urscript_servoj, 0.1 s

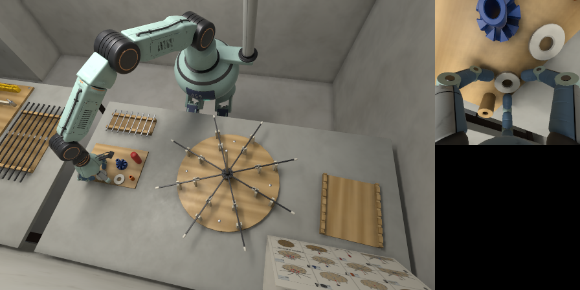R joints 28 52 65 6 54 -37, 538 -303 11, 1 0 -100, 100 9 1, 51, tips 0 -33 134, 29 17 134, -29 16 134. Torso joints 203. Base. Camera 794 286 929, -46 -14 -88, -19 98 -5
servoj([0.4895, 0.9051, 1.1346, 0.1110, 0.9352, -0.6405])
rq_move(164)
set_thumb([0.000, -0.033, 0.134])
set_index([0.029, 0.017, 0.134])
set_middle([-0.029, 0.016, 0.134])
set_torso([0.203])
set_base([0.000, 0.000, 0.0000])

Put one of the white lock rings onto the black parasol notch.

rq_move(180)
set_thumb([0.000, -0.028, 0.132])
set_index([0.025, 0.015, 0.132])
set_middle([-0.024, 0.014, 0.132])
